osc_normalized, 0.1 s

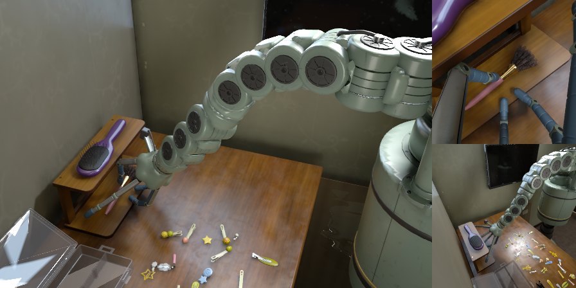R 543 473 787, 60 30 -74, -52 -56 -65, 38, tips 0 -24 191, 138 -45 166, 14 20 191, -16 22 192, -138 -45 165. Camera -414 706 1644, 71 -36 -60, -45 -89 1

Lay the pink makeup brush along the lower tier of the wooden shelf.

[-0.044, -0.049, 0.026, 0.026, 0.066, -0.043, 0.50, 0.000, 0.000, 0.000, 0.000, 0.000, 0.000, 0.000, 0.000, 0.000, 0.000, 0.000, 0.000, 0.000, 0.000, 0.000]
